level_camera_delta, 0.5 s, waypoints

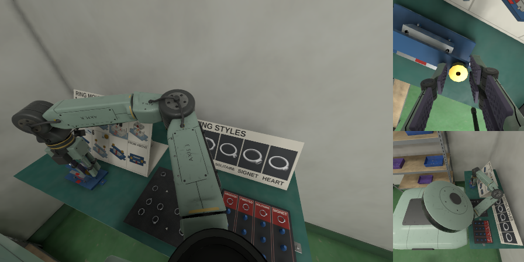R -413 458 290, 0 100 0, 100 0 9, 34. Base. Head 20 42. Camera 1335, 0 67 74, 100 0 0

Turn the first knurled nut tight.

R500500500501382499500 B500500500 E499500
